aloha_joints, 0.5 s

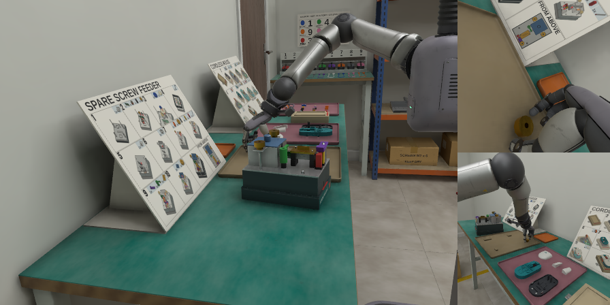R joints 121 38 37 106 -113 -27 64, 541 -101 21, 0 0 -100, 94 35 0, 25, tips 13 14 104, 12 65 105, 5 37 62, -8 34 55. Torso joints 689. Base. Camera 299 1001 369, 27 -91 -30, -96 -27 -6
[2.111, 0.658, 0.649, 1.851, -1.980, -0.478, 1.109, 0.31, 0.013, 0.014, 0.104, 0.012, 0.065, 0.105, 0.005, 0.037, 0.062, -0.008, 0.034, 0.055, 0.689, 0.000, 0.000, 0.000]

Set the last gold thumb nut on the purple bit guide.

[2.108, 0.658, 0.649, 1.850, -1.986, -0.477, 1.113, 0.20, 0.013, 0.020, 0.104, 0.012, 0.058, 0.105, 0.005, 0.037, 0.062, -0.008, 0.034, 0.054, 0.689, 0.000, 0.000, 0.000]
